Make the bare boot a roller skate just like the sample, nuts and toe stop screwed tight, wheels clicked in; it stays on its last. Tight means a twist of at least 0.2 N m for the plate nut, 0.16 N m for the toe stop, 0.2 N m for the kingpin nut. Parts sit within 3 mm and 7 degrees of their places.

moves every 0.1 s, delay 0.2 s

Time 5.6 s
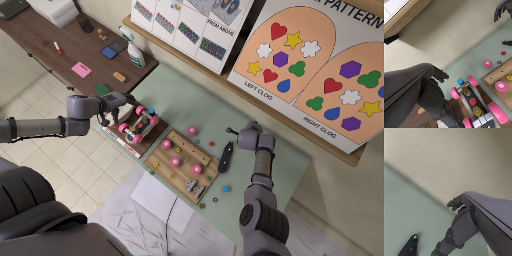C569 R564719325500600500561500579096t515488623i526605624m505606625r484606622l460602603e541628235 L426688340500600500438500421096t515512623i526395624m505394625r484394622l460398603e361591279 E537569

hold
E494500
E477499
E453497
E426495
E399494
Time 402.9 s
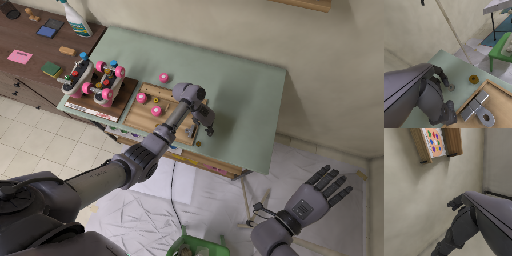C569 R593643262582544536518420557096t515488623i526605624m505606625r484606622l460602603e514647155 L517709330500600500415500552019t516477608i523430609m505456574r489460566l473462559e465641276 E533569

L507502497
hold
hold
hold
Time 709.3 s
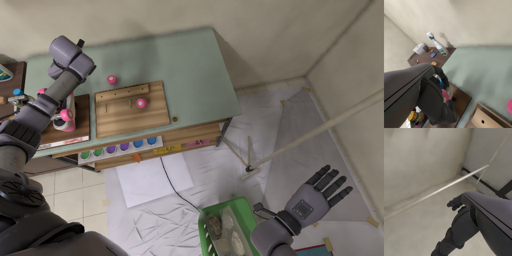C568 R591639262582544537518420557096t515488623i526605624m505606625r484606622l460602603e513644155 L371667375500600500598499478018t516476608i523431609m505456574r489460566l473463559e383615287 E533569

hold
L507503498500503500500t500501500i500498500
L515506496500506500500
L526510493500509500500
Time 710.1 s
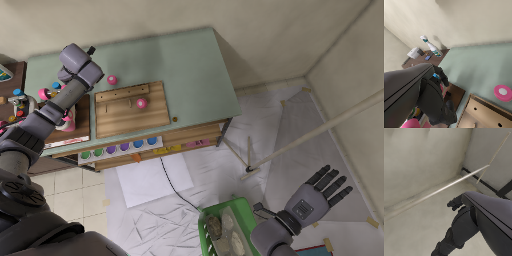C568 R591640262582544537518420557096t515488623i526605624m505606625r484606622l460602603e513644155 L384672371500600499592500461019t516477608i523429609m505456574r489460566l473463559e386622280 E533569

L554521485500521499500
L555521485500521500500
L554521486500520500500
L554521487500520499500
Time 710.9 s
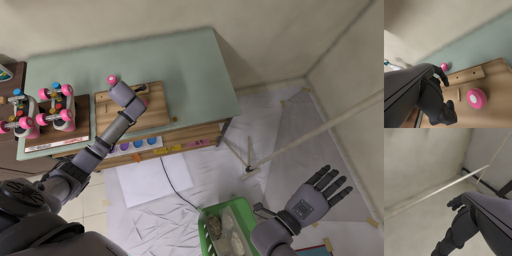C568 R591640262582544536518420557096t515488623i526605624m505606625r484606622l460602603e513644155 L432690359500600499553499415019t516477608i523429609m505456574r489460566l473463559e414645261 E533569

L554521486500520499500
L553520487501520500500
L550519487501519500500
L545518487500517499500
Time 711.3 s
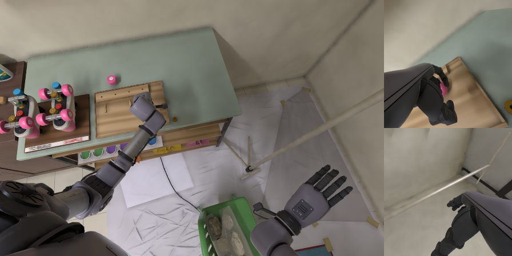C568 R591640262582544536518420557096t515488623i526605624m505606625r484606622l460602603e513644155 L456699352500600500524500403019t516477608i523429609m505456574r489460566l473463559e431649253 E533569

L536514490500513499500
L525510494500510499500
L516506496500506499500
L508503498500503499500
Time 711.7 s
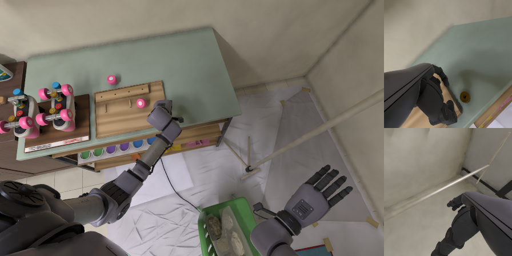C568 R591640262582544537518420557096t515488623i526605624m505606625r484606622l460602603e513644155 L474706348500600500500500400019t516477608i523429609m505456574r489460566l473463559e441649249 E533569

hold
hold
hold
hold
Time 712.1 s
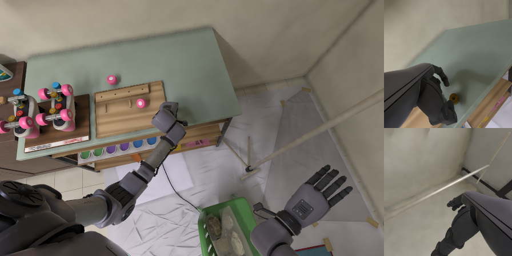C568 R591640262582544537518420557096t515488623i526605624m505606625r484606622l460602603e513644155 L477708347500600500496500400019t516477608i523429609m505456574r489460566l473463559e442649249 E533569

L499505499
L499510499
L499514499
L499514500
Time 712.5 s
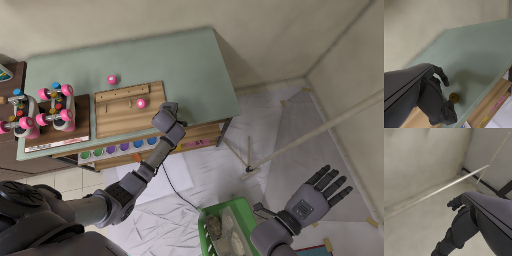C568 R591640262582544537518420557096t515488623i526605624m505606625r484606622l460602603e513644155 L477710346500600500496500400019t516477608i523429609m505456574r489460566l473463559e442649249 E533569

L499512500
L499509500
L500505500
Li500500501
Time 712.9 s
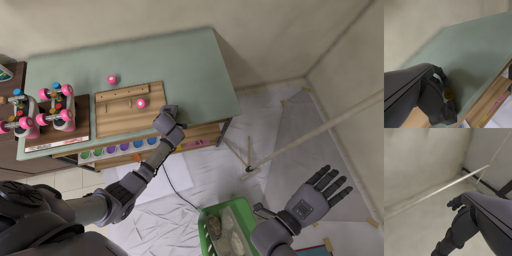C568 R591640262582544537518420557096t515488623i526605624m505606625r484606622l460602603e513644155 L477715346500600500496500400019t516477608i523429609m505456574r489460566l473463559e442649250 E533569

Lt500501501
hold
Lt500499501i500501501
L500502499t500495501i500504501
hold
L500501499t500496500i500505500
Li500505500
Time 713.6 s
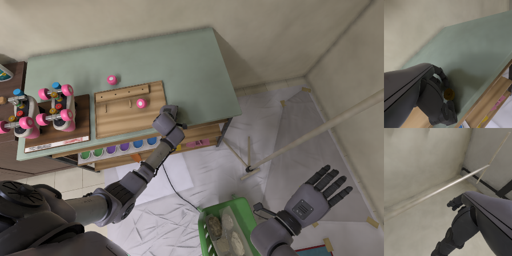C568 R591640262582544537518420557096t515488623i526605624m505606625r484606622l460602603e513644155 L477715347501600500496500400016t516475608i523432609m505456574r489460566l473463559e442649250 E533569

Li500505500
Lt500502500i500501500
Lt500499499i500502499m500500499r500500499l500500499
Lt501495498i500504497m500500497r500500497l500500497
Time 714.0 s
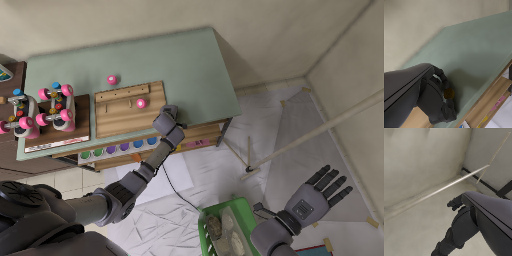C568 R591640262582544537518420557096t515488623i526605624m505606625r484606622l460602603e513644155 L477715347500600500496500400013t515474608i522437610m505456574r489460566l473463559e442649250 E533569

hold
Lt501493498i500506498m500500497r500500497
Lm500500497r500500497l500500498
Lm500500497l500500498
Li500506498m500500497r500500497l500500498
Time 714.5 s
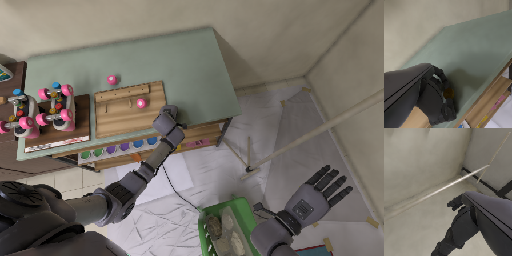C568 R591640262582544537518420557096t515488623i526605624m505606625r484606622l460602603e513644155 L477715347500600500496500400011t516473607i522437609m505456570r489460562l473463557e442649250 E533569

Lm500500497r500499497l500500498
hold
Lm500500497r500499498l500499498
hold
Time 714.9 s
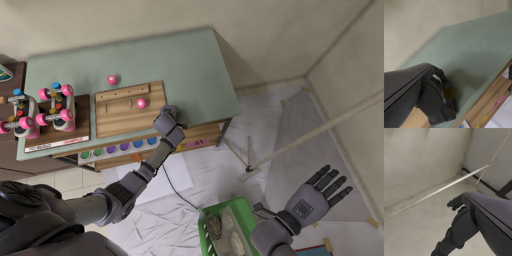C568 R591640262582544537518420557096t515488623i526605624m505606625r484606622l460602603e513644155 L477715347500600500496500400011t515473608i522437609m505456566r488459559l473463554e442649250 E533569

L500499500m500499498r500499498
L499493500500499501500m500499498l500499499
L498485502500497501500t501495499r500499499
L493479507500490500500t501497500i500503499r500499500l500499499
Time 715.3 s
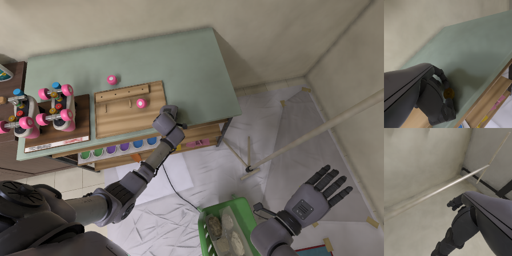C568 R591640262582544537518420557096t515488623i526605624m505606625r484606622l460602603e513644155 L477715346500600500496500400011t515472608i522437609m505456564r488458557l473462552e442649250 E533569

L488477512500483500500t501498500m500500502r500500501l500499500
L484473515500478500500m500500503r500500502l500500501
L482470517500474500500t501496499i500504499
L481468519500472501500i500505498
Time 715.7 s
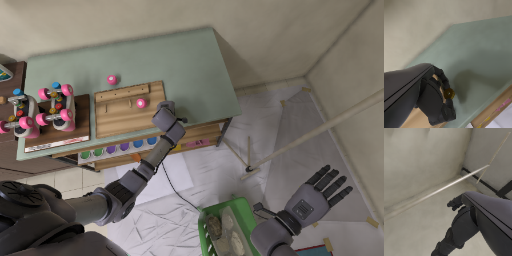C568 R591640262582544537518420557096t515488623i526605624m505606625r484606622l460602603e513644155 L473705350500600500515500401012t515473609i522437609m505455564r488458557l472460552e443649253 E533569

L480468519499471501500t501494498m500500499r500500499l500499499
L480468518499471501500i500506497m500500498
L480468518500472501500t501493497
L480467519500472501500r500499499
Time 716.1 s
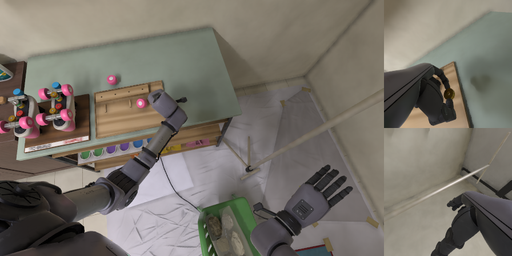C568 R591640262582544537518420557096t515488623i526605624m505606625r484606622l460602603e513644155 L464691358500600500555500416012t515473608i522438610m505455565r488458557l472460552e445646264 E533569

L480467519499472501500t501492498i500507497m500500499
L480468518499472501500t501493498
L481469517500473501500
L483472516500476501500
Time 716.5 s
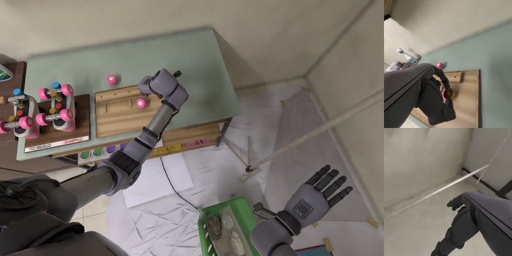C568 R591640262582544537518420557096t515488623i526605624m505606625r484606622l460602603e513644155 L455677366500600500584500446011t515472608i522438609m505455563r488457556l472460551e447641279 E533569

L486477513499480500500
L490484509499486500500
L493490505500491501500
L497495502500495501500
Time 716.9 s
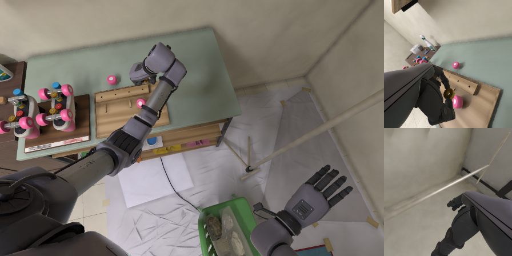C568 R591640262582544537518420557096t515488623i526605624m505606625r484606622l460602603e513644155 L449666372500600500597500477011t514472608i522438609m505455563r488457556l472460551e448634291 E533569

hold
hold
hold
L500500501
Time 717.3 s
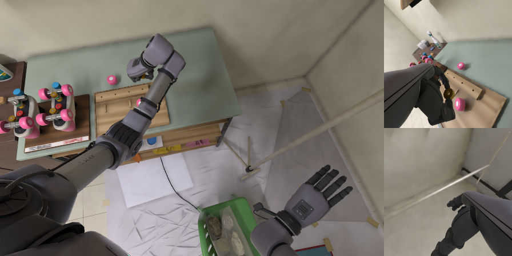C568 R591640262582544537518420557096t515488623i526605624m505606625r484606622l460602603e513644155 L447664373499600500599501484011t514472608i522438609m505455563r488457556l472460551e448632292 E533569

hold
L500500501
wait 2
B500501501
B500506508
B499515520
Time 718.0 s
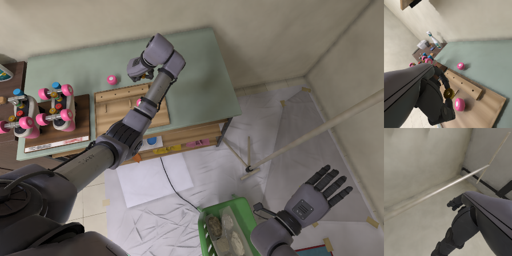C568 R591640262582544537518420557096t515488623i526605624m505606625r484606622l460602603e513644155 L447664373499600500599501484011t514472608i522438609m505455563r488457556l472460551e448632293 E533569

B498525535
B496534547
B495543558
B494548565
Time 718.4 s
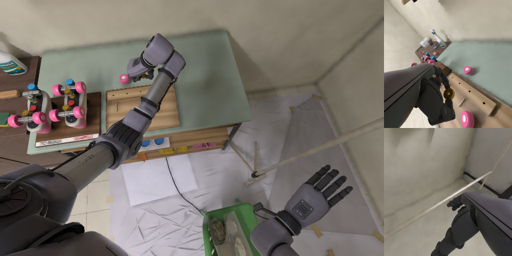C569 R591641267580544540515420558096t515488623i526605624m505606625r484606622l460602603e517646157 L443667372499600500599501487011t514472608i522438609m505455563r488457556l472460551e447634292 E533569

B493552571
B493552572
Lt503494498l500500499 B493551571
Lt503496499i500505498 B494548565
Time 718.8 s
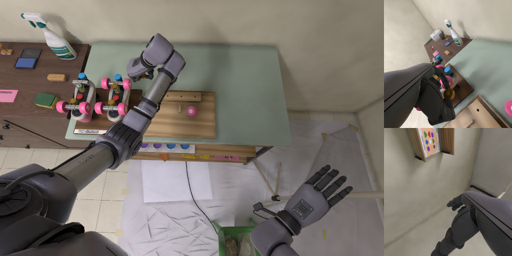C569 R583640272580544541515420558096t515488623i526605624m505606625r484606622l460602603e510644161 L433665376499600500599501488011t514472608i522438609m505455563r488457556l472460551e438633295 E533569

Lt502497500i499504499m500500502r500501501l500501501 B495542557
Lm500500503r500501502l500501502 B496534548
Lr500501502 B497526537
Lt501496498r500501502l500500502 B498516522
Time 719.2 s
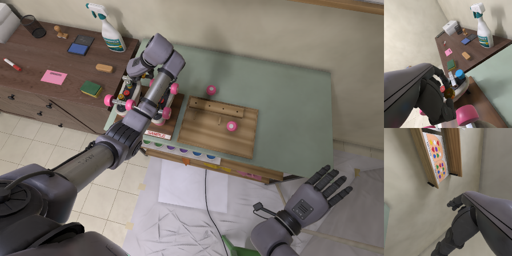C569 R583644268580544540516420558096t515488623i526605624m505606625r484606622l460602603e509649158 L434669373499600500599500488012t516473609i522438610m505455564r488458557l472461552e439637292 E533569

Lm500501501
hold
hold
hold
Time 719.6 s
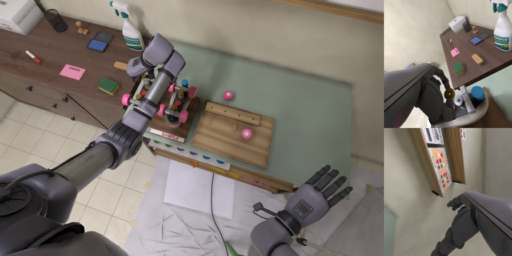C568 R592639262582544536519420557096t515488623i526605624m505606625r484606622l460602603e512643156 L449664375499600500598501482011t516473608i522438610m505456566r488458559l472461554e449631295 E533569

hold
hold
hold
L499506500
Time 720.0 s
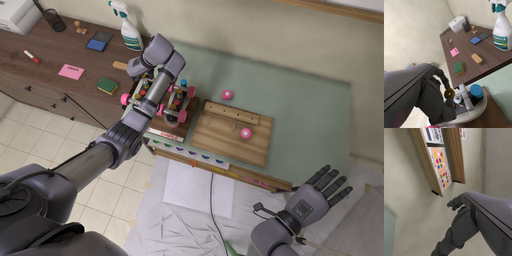C568 R591639263582544536518420557096t515488623i526605624m505606625r484606622l460602603e512643156 L448663375499600500598501483011t516473608i522438610m505456566r488458559l472461554e448631295 E533569

L497512500
L497513500500500499500
L497511500
L498506500
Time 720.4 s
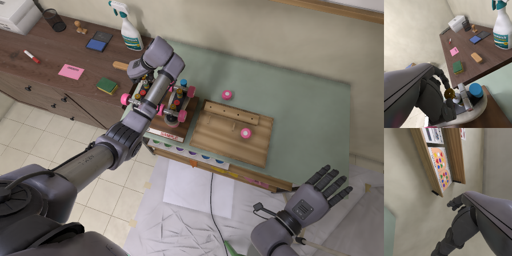C568 R591639263582544536518420557096t515488623i526605624m505606625r484606622l460602603e512643156 L447668375500600500598500483011t516473608i522438610m505456566r488459559l472461554e447632294 E533569

hold
L500500500
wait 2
L500502500501499500500
L500504500
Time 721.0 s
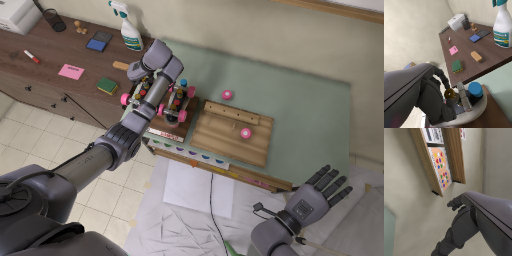C568 R591639263582544536518420557096t515488623i526605624m505606625r484606622l460602603e512643156 L447669375500600500598500483011t516473608i522438610m505456566r488459559l472461554e447632294 E533569

L500504499
L500504499
hold
hold
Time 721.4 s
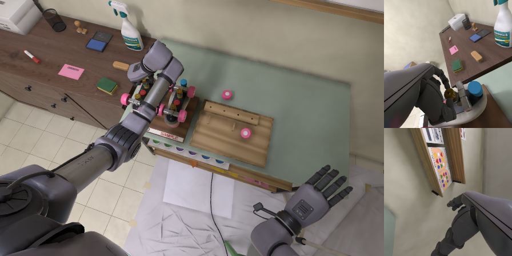C568 R591639263582544536518420557096t515488623i526605624m505606625r484606622l460602603e512643156 L447671375500600501599500483011t516473608i522438610m505456566r488459559l472461554e447633293 E533569

Lt500497500i500504498m500500501
hold
hold
hold
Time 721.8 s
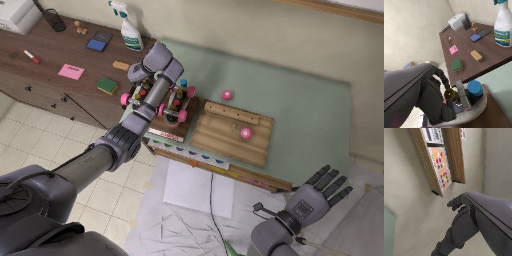C568 R591639263582544536518420557096t515488623i526605624m505606625r484606622l460602603e512643156 L447671375500600501599500483012t515474609i522438610m505456567r488459559l472461554e447633293 E533569

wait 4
L500501500
L500502500499499500500
L500504500
L500504500500500500500
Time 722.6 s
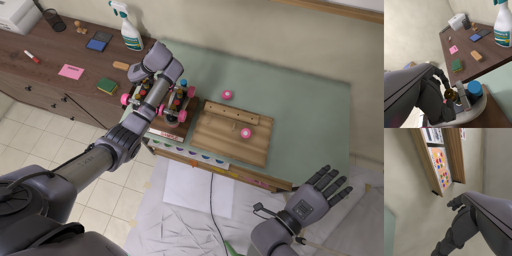C568 R591639263582544536518420557096t515488623i526605624m505606625r484606622l460602603e512643156 L447671375500600500599500484012t515474609i522438610m505456567r488459559l472461554e447632293 E533569

L500504500
L500503500
hold
L500500500t502495498m500500499
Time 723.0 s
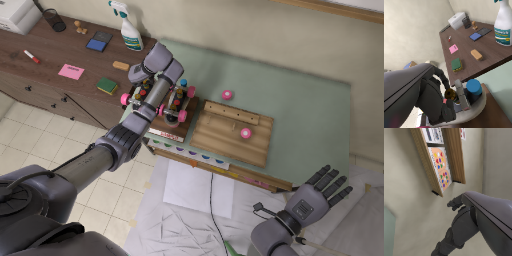C568 R591639263582544536518420557096t515488623i526605624m505606625r484606622l460602603e512643156 L447673375500600500599500484011t515474609i522439609m505456567r488459559l472461554e447632293 E533569

hold
Lt501495498l500500499
Lr500500499
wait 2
L500500501500521500500t501496499
L500500502500542500500r500500501
L500501502500549500500t502495499i500505498
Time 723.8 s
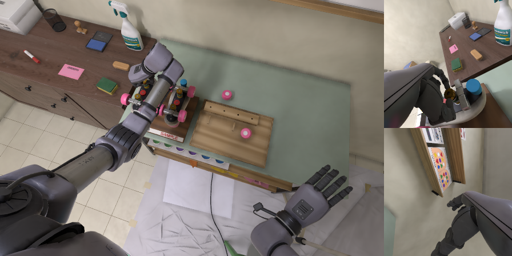C568 R591639263582544536518420557096t515488623i526605624m505606625r484606622l460602603e512643156 L447673375500600500598500480011t515473608i522438610m505456566r488459558l472461553e445634291 E533569

L501501503500549500500t501494498m500499498r500499499
L501500502501551499500t501493498i499506497l500500499
L501500501500549499500t501492498m500499498r500499498
L501500501500550499500i500507497m500500498l500499498
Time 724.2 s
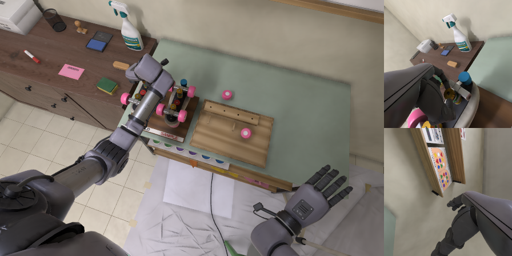C568 R591639263582544536518420557096t515488623i526605624m505606625r484606622l460602603e512643156 L447673376499600500559500419011t515473608i522438609m505456565r488458558l472461553e429641280 E533569

L501500501500550499500t502492497i499508496r500500499
L501500501500550499500m500500499
L502501501500548499500
L502500500500548499500
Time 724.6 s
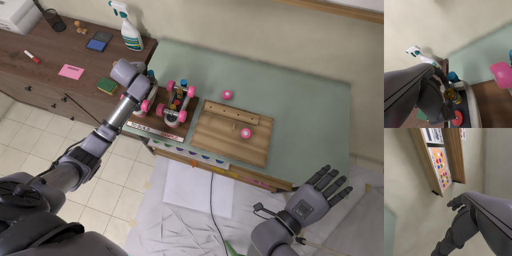C568 R591639263582544536518420557096t515488623i526605624m505606625r484606622l460602603e512643156 L447673377499600500486500401011t515472608i522438610m505455563r488457557l472460551e408636280 E533569

L501500500499548499500
L501500500499545499500
L501500500499546499500
L501500499499546499500
